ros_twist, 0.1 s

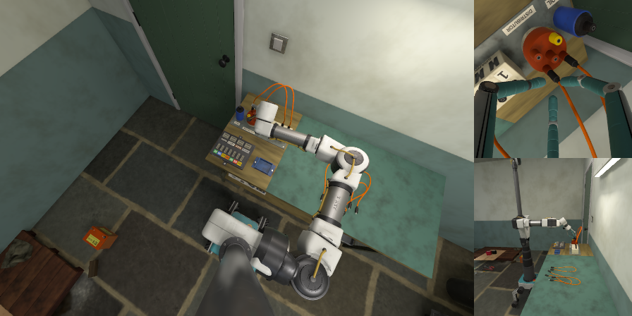R 661 203 186, 52 24 -82, 74 35 58, 27, tips 0 -20 199, 17 10 200, -17 10 200. Base. Camera 43 24 1070, 32 17 -93, 47 -88 0

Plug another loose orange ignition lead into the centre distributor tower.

twist: {linear: {x: -0.024, y: -0.010, z: 0.045}, angular: {x: 0.00, y: 0.00, z: 0.00}}
gripper: {position: 0.027}
thumb: {thumb_x: 0.000, thumb_y: 0.000, thumb_z: 0.000}
index: {index_x: 0.000, index_y: 0.000, index_z: 0.000}
middle: {middle_x: 0.000, middle_y: 0.000, middle_z: 0.000}
cmd_vel: {linear: {x: 0.000, y: 0.000}, angular: {z: 0.00}}
